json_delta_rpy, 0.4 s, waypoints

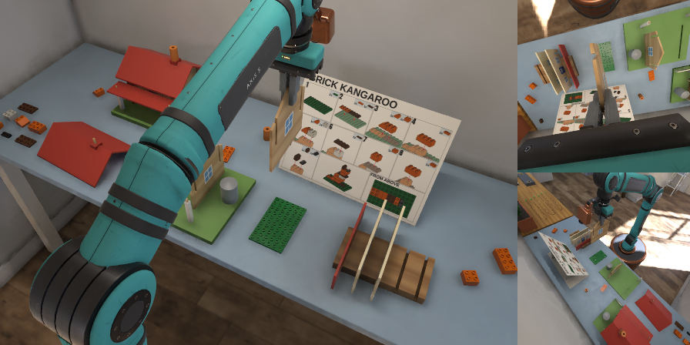R 653 68 425, 0 -1 -100, -17 99 -1, 5. Base. Camera 51 -311 977, 54 41 -74, 60 -80 0

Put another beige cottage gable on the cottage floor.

{"arm": {"position": {"x": -25.3, "y": 163.8, "z": -18.9}, "rotation": {"roll": 0.5, "pitch": 0.1, "yaw": -0.1}, "grip": 0.00}, "base": {"forward": 0.1, "left": -0.1, "turn_left": 0.0}}
